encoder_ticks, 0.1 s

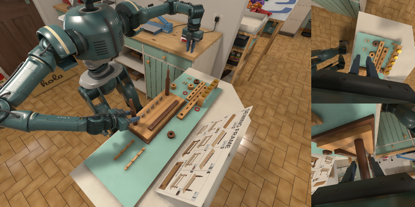R joints 59 70 -88 114 -47 34 -81, 378 -138 114, 9 86 -50, -99 11 -1, 42. L joints 91 79 -80 115 95 -100 -54, 376 370 241, 0 0 -100, 100 -1 0, 18. Torso joints 417. Base. Camera 762 -433 712, -43 52 -74, 78 62 -2
2724,2840,1041,3348,1515,2430,1129,42,3088,2951,1133,3362,3128,914,1435,18,417,0,0,2048

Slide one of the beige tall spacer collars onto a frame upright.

2723,2847,1044,3351,1520,2434,1125,42,3085,2948,1132,3361,3126,917,1425,54,417,0,0,2048
